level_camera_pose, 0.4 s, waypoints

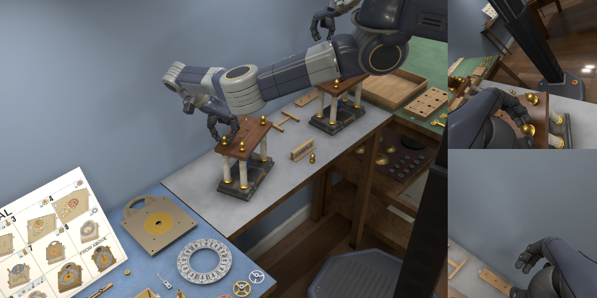R 300 755 1507, 0 100 1, -68 0 73, 28, tips 15 25 125, 24 68 125, 6 68 125, -10 40 66, -21 39 59. L -56 850 1090, 0 100 -1, -100 0 -5, 17, tips 15 -30 124, 24 -62 125, 7 -62 125, -10 -43 56, -22 -42 51. Base. Camera 1889, -4 63 77, 100 7 0
R575689627500600501432500573028t500500500i500500500m500500500r500500500l500500500 L486713523500600499400500495017t500500500i500500500m500500500r500500500l500500500 B500500500

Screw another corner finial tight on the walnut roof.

L486713522500600500438500421020t500502500i500498500m500498500r500500501
